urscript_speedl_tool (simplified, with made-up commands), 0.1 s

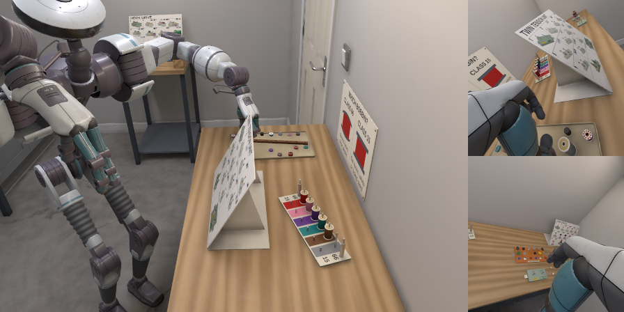R -295 373 576, 1 100 0, 77 0 -64, 119, tips 21 -14 152, 30 130 154, 6 130 155. L 31 748 1352, 4 100 -5, -47 6 88, 18, tips 24 -31 133, 25 -86 136, 9 -55 93. Base. Camera 1643, -2 53 85, 100 4 0

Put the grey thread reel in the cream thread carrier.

right: speedl(in_tool([0.000, 0.000, 0.000, 0.00, 0.00, 0.00]), a=5)
right: rq_move(0)
right: set_thumb([0.000, 0.000, 0.000])
right: set_index([0.000, 0.000, 0.000])
right: set_middle([0.000, 0.000, 0.000])
left: speedl(in_tool([0.022, 0.049, 0.106, -0.01, 0.01, 0.06]), a=5)
left: rq_move(216)
left: set_thumb([0.000, 0.000, 0.000])
left: set_index([0.000, 0.000, 0.000])
left: set_middle([0.000, 0.000, 0.000])
set_base([0.000, 0.000, 0.00])
